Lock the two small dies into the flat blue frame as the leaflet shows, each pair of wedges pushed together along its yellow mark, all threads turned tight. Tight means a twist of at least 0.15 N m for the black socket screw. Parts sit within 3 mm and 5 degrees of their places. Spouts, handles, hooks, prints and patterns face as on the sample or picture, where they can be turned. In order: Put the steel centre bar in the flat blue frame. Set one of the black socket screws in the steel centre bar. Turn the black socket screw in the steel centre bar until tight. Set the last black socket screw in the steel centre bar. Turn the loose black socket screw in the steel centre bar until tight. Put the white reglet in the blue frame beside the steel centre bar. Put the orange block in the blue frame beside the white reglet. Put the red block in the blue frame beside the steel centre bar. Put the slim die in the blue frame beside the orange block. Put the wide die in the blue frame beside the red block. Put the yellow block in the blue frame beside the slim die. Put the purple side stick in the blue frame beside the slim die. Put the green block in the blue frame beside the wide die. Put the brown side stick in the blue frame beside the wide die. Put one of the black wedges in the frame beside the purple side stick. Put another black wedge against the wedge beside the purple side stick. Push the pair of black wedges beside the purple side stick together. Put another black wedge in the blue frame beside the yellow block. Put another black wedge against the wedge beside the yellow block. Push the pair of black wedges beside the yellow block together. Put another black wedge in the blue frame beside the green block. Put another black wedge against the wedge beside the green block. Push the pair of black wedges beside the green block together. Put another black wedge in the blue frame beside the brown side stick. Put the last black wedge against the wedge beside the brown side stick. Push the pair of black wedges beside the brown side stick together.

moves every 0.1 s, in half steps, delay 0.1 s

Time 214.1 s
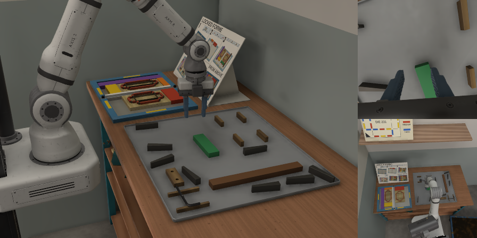C526 R516655568500600501599500516047e449536546

R532524431499474498500
R520530459499476498500
R510524483500484500500
hold
hold
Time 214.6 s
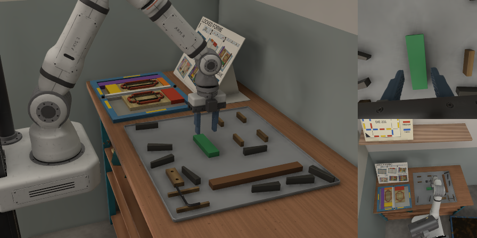C526 R523661553500600501593500536047e456539541

R498498501
hold
R500508500
R500524500
R500538500
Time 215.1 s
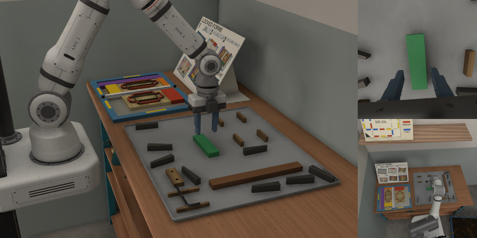C526 R523661553500600501593500536047e457540541

R500540500
R500534500
R499528498
R499520498
hold
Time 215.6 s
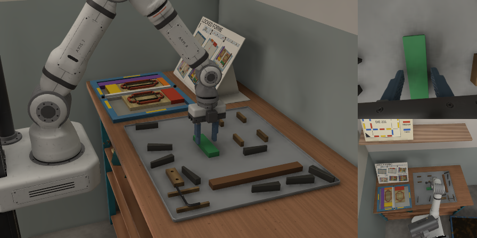C526 R523670553500600500593500536047e461543542

hold
hold
R500498500499500498485
hold
hold
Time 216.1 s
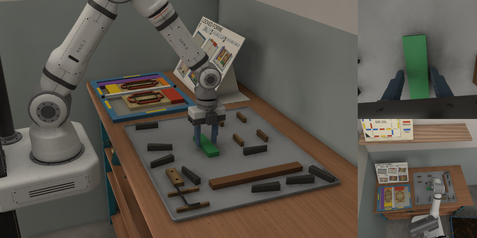C526 R523671553501600500593499536037e462543542

R500500500
R500496500
R500476500500500500493
R500452503500500500504
R489428513
R472420527
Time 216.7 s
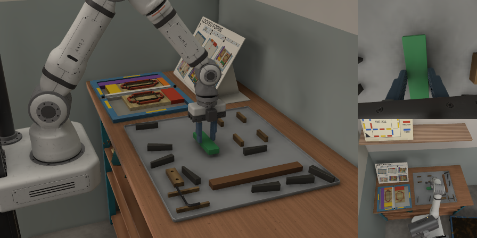C526 R523666553501600500593499536036e459541542

R450438550
R432468570
R423490581
R421498583
R420500581
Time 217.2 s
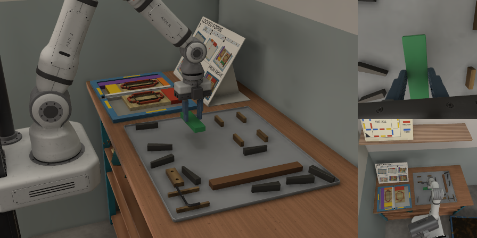C526 R509654568501600500593499536036e442533546

R421500583501500502500
R421500583
R421500583
R421500583
R421500583
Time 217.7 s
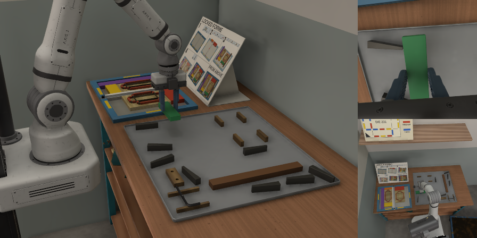C526 R489654589500600500593500536036e433531552

R421500583
R421500583
R421500583
R422500584500498500500
R422500584
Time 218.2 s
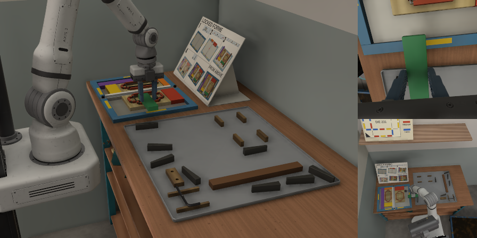C526 R469654609500600500593500536036e426531558

R422500584
R421502583
R421506583
R426518579
R435532571
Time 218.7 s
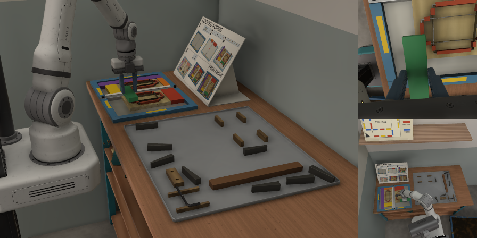C526 R449655630501600500593500536036e422534569

R457542547
R479542522
R496526508
hold
R500500500
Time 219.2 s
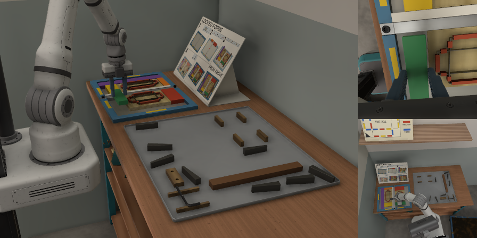C526 R442663638500600500593500536036e422538577

hold
hold
R503510500
R504522499
R503528498
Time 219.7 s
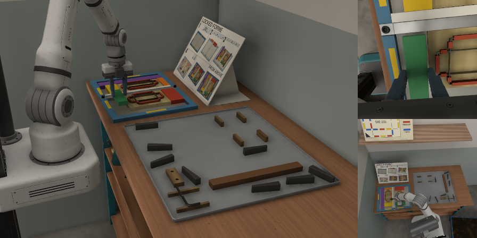C526 R442665638500600500593500536036e422539579

R502526499
R500522500
R502518503
R504510509
R504504512
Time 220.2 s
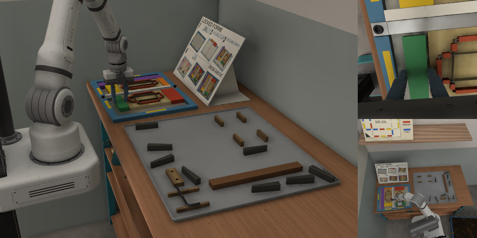C526 R442670638500600500593500536036e424541582

hold
hold
hold
R501500502503500500510
R501500502503500500504
R500498500500500500500
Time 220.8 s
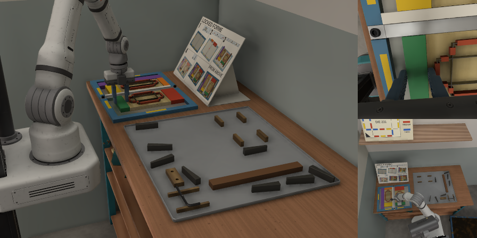C526 R443671640500600501593500537042e424541583

hold
R503482500500502500500
R499460498500506500500
R509442489502514499500
R525440473500524500500
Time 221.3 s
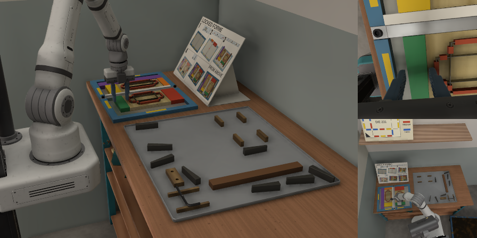C526 R443667640499600500594500535040e423540581

R545450449500530500500
R562468429500528500500
R573482416499526498500
R575490412499528498500
R577492411500528500500
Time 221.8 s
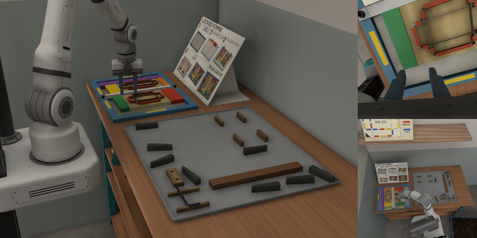C526 R456657624500600501599500512040e425533564

R577492411498530501500
R578492413497530500500
R576492414499530498500
R578492413499528498500
R577492411499528498500
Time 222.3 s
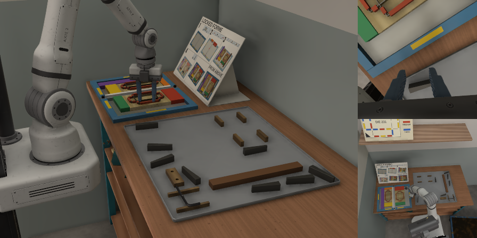C526 R474655604500600501599500488040e428531556

R578492413497528500500
R578492413499530498500
R578492413500530500500
R578492413500530500500
R578492413497528500500
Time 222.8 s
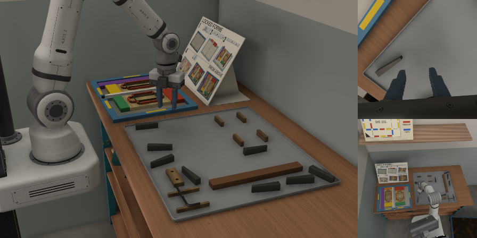C526 R493653582500600501593500464040e434531548

R580492412497528500500
R580492412497530500500
R580492412499530498500
R578492413499530498500
R578494413499528498500
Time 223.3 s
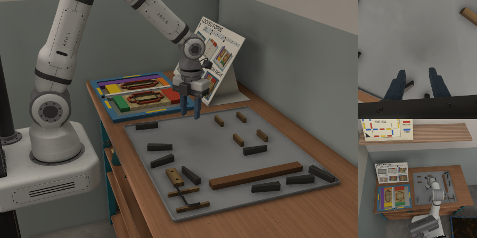C526 R514650558500600500579500439040e445534541

R578494413500528500500
R578492413500528500500
R578492413497530500500
R578492413497530500500
R578492413499530498500
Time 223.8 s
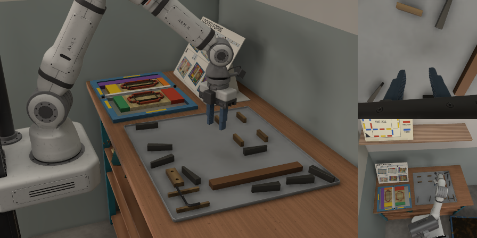C526 R534648536500600500562500421040e457540533

R577492411500530500500
R575492415500528500500
R574494418499528498500
R564494428499524498500
R548494444499518498500
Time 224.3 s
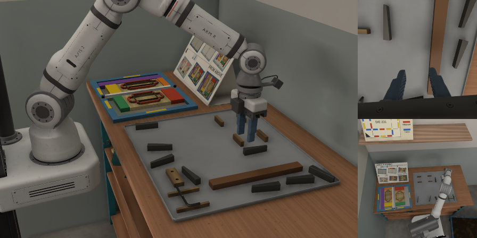C526 R553647514500600500540500408040e470549524

R530496466500510500500
R514498485
R503500498499502498500
hold
R498498501
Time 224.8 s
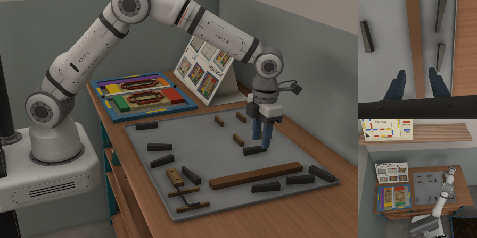C526 R558646508500600500534500406040e473552522

hold
hold
R500524500
R500550500
R498576501
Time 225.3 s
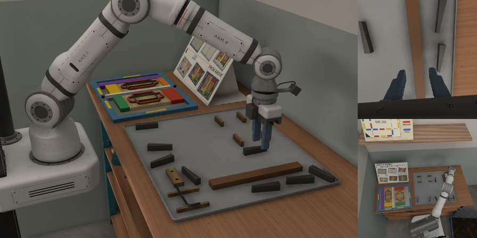C526 R558650508500600500533500406040e474553522

R497584500
R497578500
R499568498
R500550500500500500500
R500536500
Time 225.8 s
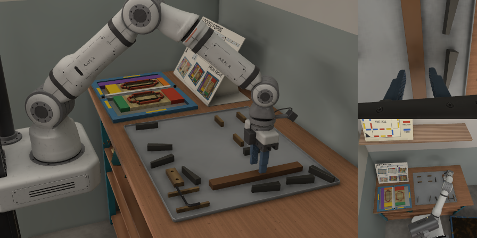C526 R558668508500600500534500406040e481559521

R500518500
R500506500
hold
hold
R500500500500500500484
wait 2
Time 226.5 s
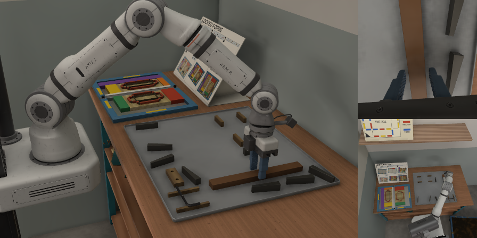C526 R558671508500600500534500406040e482560521

hold
hold
hold
R500486500500500500492
R500462500
R496434508
